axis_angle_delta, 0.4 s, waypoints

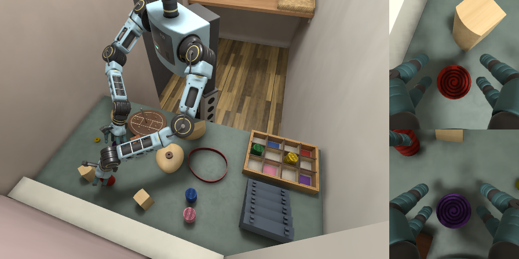R 534 106 915, 54 14 -83, 24 -97 0, 68, tips 19 -42 131, 19 42 131, -19 42 131, -19 -42 131. L 649 233 917, 44 -30 -85, -56 -83 0, 68, tips 19 42 131, 19 -42 131, -19 -42 131, -19 42 131. Base. Camera 462 773 1769, -31 -48 -82, -82 58 -3

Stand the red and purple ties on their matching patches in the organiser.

right position: 0.1 0.0 -0.6; rotation: 0.88 -0.48 -0.01 0.1; gripper: 6.8; thumb: 0.0 0.0 0.0; index: 0.0 0.0 0.0; middle: 0.0 0.0 0.0; ring: 0.0 0.0 0.0
left position: 0.0 0.0 -0.8; rotation: 0.60 -0.37 0.71 0.2; gripper: 6.8; thumb: 0.0 0.0 0.0; index: 0.0 0.0 0.0; middle: 0.0 0.0 0.0; ring: 0.0 0.1 0.0
base: 0.0 0.0 0.0
